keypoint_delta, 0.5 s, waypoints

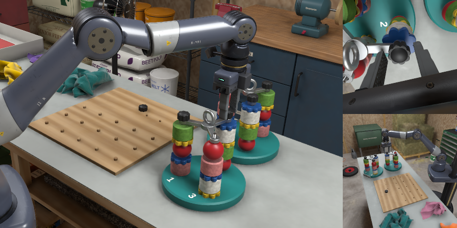R 168 508 1024, 0 100 0, 58 0 81, 43. Base. Camera 719, 2 45 89, 100 -4 0

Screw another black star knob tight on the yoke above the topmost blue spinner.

R499500501540500530462500467 B500500500
